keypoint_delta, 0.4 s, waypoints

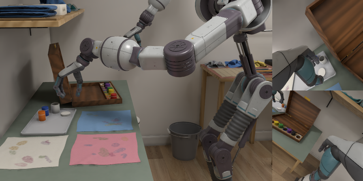R -34 344 2138, 1 100 0, -98 1 -19, 62, tips 21 2 153, 21 114 155, 8 55 93. L -322 440 1423, 0 100 0, 100 0 5, 49, tips 22 -23 154, 30 -93 155, 6 -93 155. Base. Camera 553, 0 29 96, 100 0 0

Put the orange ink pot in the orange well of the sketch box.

R500500500505500501496500499t500499500i500501500m500500500 L386514422496501497505500501t499500500i500500500m500500500 B500500500
